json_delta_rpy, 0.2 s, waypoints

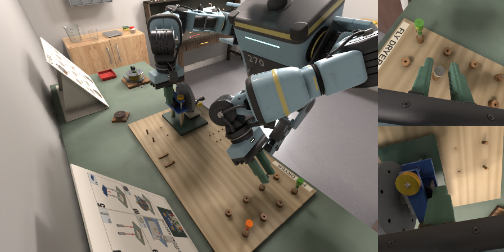R 587 -37 135, 0 0 -100, 100 1 0, 0. L 519 367 83, -19 68 -71, 96 26 0, 25. Base. Camera 856 522 522, -41 -65 -64, -83 55 -3

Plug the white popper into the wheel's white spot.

{"right": {"position": {"x": -0.3, "y": 0.0, "z": 0.1}, "rotation": {"roll": -0.4, "pitch": 0.0, "yaw": -0.4}}, "left": {"position": {"x": 0.4, "y": -0.2, "z": -10.5}, "rotation": {"roll": -0.1, "pitch": 0.3, "yaw": 0.0}}, "base": {"forward": -0.8, "left": 0.0, "turn_left": 0.0}}
